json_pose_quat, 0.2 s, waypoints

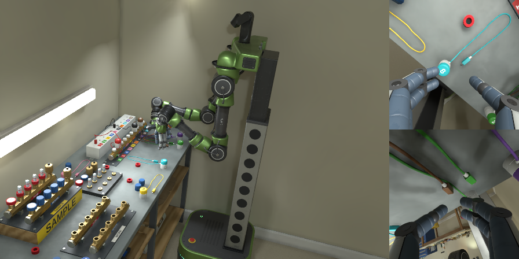R 437 -53 59, -64 14 -75, -48 -84 25, 20, tips 0 -19 145, 12 18 146, -12 18 146. L 401 203 142, 0 -1 -100, 64 -77 0, 49, tips 0 34 145, 12 -32 146, -12 -33 146. Base. Camera -162 2007 1119, 18 -89 -41, -96 -24 10
{"right": {"position": [0.437, -0.053, 0.059], "rotation": [0.030, 0.894, -0.280, -0.349], "gripper": 0.020, "thumb": [0.000, -0.019, 0.145], "index": [0.012, 0.018, 0.146], "middle": [-0.012, 0.018, 0.146]}, "left": {"position": [0.401, 0.203, 0.142], "rotation": [0.002, 0.940, 0.342, -0.002], "gripper": 0.049, "thumb": [0.000, 0.034, 0.145], "index": [0.012, -0.032, 0.146], "middle": [-0.012, -0.033, 0.146]}, "base": [0.000, 0.000, 0.000]}

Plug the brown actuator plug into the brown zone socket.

{"right": {"position": [0.439, -0.051, 0.041], "rotation": [0.032, 0.894, -0.271, -0.355], "gripper": 0.021, "thumb": [0.000, -0.020, 0.145]}, "left": {"position": [0.401, 0.203, 0.143], "gripper": 0.050, "index": [0.012, -0.033, 0.146]}}
